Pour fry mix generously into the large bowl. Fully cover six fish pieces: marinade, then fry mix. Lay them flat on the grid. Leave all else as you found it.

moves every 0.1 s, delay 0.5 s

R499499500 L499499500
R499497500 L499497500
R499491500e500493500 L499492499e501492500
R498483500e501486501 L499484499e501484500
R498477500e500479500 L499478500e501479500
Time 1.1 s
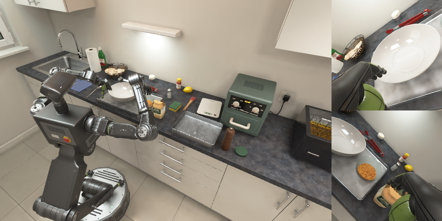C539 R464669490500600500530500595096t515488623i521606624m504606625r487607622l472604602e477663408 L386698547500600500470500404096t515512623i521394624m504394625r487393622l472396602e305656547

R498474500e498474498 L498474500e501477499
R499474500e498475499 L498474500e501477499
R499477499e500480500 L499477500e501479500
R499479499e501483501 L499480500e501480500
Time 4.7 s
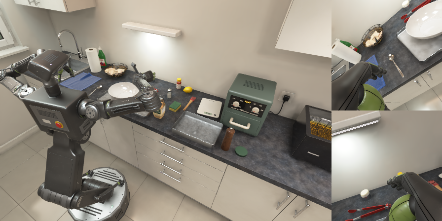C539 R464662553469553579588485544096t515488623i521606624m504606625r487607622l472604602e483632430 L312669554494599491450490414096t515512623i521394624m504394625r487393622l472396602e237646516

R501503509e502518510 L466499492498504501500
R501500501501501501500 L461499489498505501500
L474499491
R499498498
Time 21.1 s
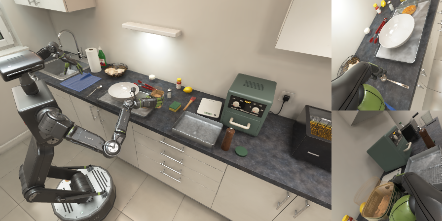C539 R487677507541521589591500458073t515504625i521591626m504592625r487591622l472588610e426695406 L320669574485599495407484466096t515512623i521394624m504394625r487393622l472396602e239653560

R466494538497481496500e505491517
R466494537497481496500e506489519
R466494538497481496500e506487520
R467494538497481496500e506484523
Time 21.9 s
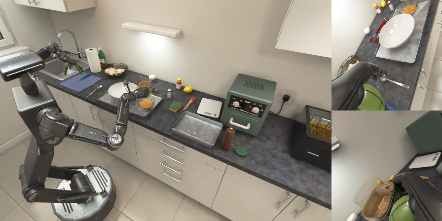C539 R462674536499527596599489504072t515504625i521591626m504592626r487592622l472588610e430691416 L319669574485599495407484466096t515512623i521394624m504394625r487393622l472396602e239654560

R473495532494485488500e502465528
R484496520493490482500e502466521
R493498509493494477500
R500500501494498475500
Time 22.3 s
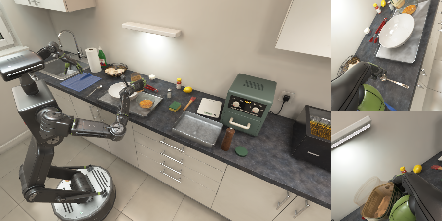C539 R446672555474533590593484533073t515504625i521591626m504592626r487592622l472588610e432682427 L319669575485599495407484466096t515512623i521394624m504394625r487393622l472396602e239654560

R501501498495500474500
R500504498494500474500
R497507499494500475500
R494510500494500475500
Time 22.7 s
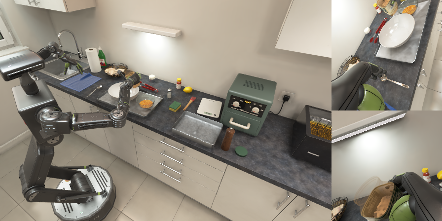C539 R436672567466549580579469553072t515504625i521591626m504592626r487591622l472587610e433669439 L319669575485599494407484466096t515512623i521394624m504394625r487393622l472396602e239653560

R493512500494500475500e498499505
R493512499495500476500
R493511499495500477500
R492511500496500479500
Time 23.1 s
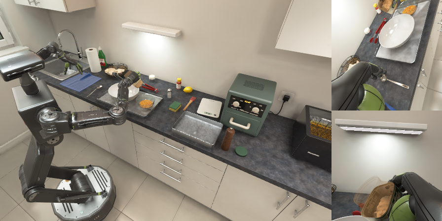C539 R437674567488566574562447558072t515504625i521591626m504591626r487591622l472587610e433664441 L320669574485599495407484466096t515512623i521394624m504394625r487393622l472396602e239654560

R492511500496500481500
R492509500496500483500
R492506500496500484500
R492501500496500484500e497494508
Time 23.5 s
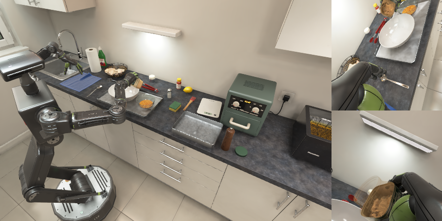C539 R436680567514572568539433563073t516504625i521591626m504591626r487591622l472587610e433665443 L319669575485599495407484466096t515512623i521394624m504394625r487393622l472396602e239654560

R491496500497499483500e497489510
R492493500497499483500e497490509
R492493500496500483500e497491508
R491492500496500483500e496491510
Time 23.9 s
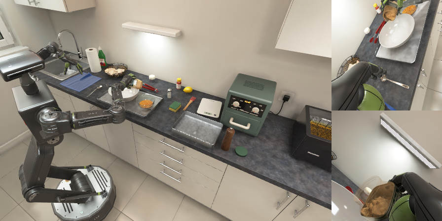C539 R433685568534570563520429568072t516504625i521591626m504591626r487591622l472587610e431667446 L319669575485599495407484466096t515512623i521394624m504394625r487393622l472396602e239654560

R490493501496500484500e495491511
R489493501497500484500e495489511
R488495501497500483500
R489495500496500483500
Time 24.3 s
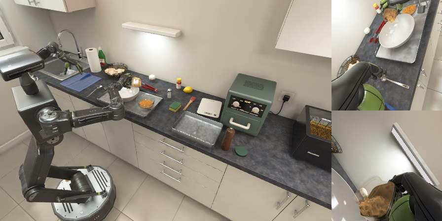C539 R430684569551563559501431572073t516504625i521591626m504591626r487591622l472587610e430664449 L319669574485599495407484466096t515512623i521394624m504394625r487393622l472396602e239653560

R489494501496500483500
R489496501496500484500
R488498501496500484500
R488498501497500483500
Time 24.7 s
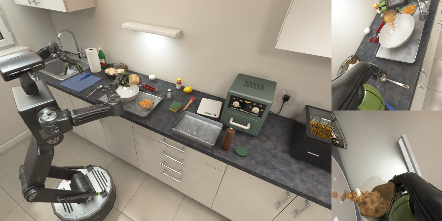C539 R426681570566551555485437576073t516504625i521591626m504591626r487591622l472587610e428659453 L319669574485599495407484466096t515512623i521394624m504394625r487393622l472396602e239654560

R489498501497500484500
R489499501496500485500e491492512
R490499500497500486500e492491510
R494499499498500491500
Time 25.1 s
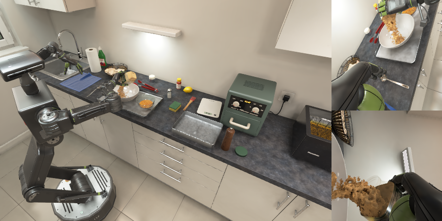C539 R422680571577537552471448580073t516504625i521591626m504591626r487591622l472587610e426656458 L319669574485599495407484466096t515512623i521394624m504394625r487393622l472396602e239654561

hold
hold
hold
hold
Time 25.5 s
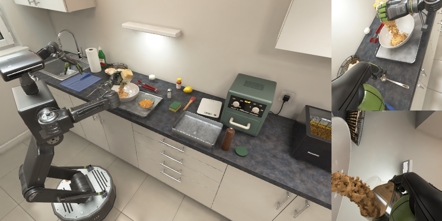C539 R417679572584520550459462583072t516504625i521591626m504591626r487591622l472587610e422654463 L319669574485599495407484466096t515512623i521394624m504394625r487393622l472396602e239654561

hold
hold
hold
hold
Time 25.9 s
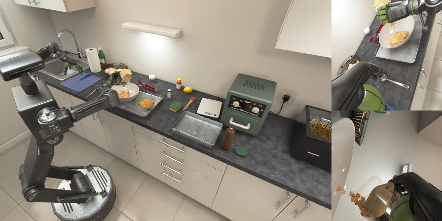C539 R416679572585516550458465584072t516504625i521591626m504591626r487591622l472587610e421652464 L319669574485599495407484466096t515512623i521394624m504394625r487393622l472396602e239653560

hold
hold
hold
hold
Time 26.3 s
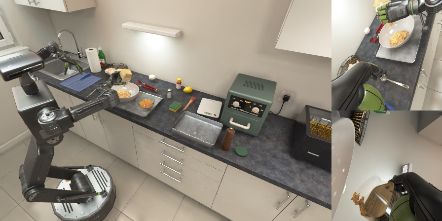C539 R416679572585517550458465584072t516504625i521591626m504591626r487591622l472587610e421652464 L319669574485599495407484466096t515512623i521394624m504394625r487393622l472396602e239653560

hold
hold
R507499497503500511500
R514499495505500521500
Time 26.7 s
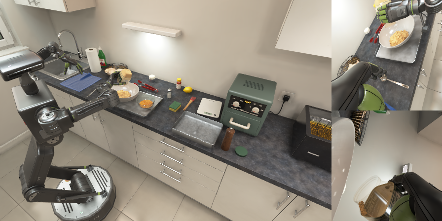C539 R416679572585517550458465584072t516504625i521591626m504591626r487591622l472587610e421652464 L319669574485599495407484466096t515512623i521394624m504394625r487393622l472396602e239653560

R519500494506500527500
R521501494507500530500e512511482
R520503493508500532500e511513482
R518505494508500532500e509517483
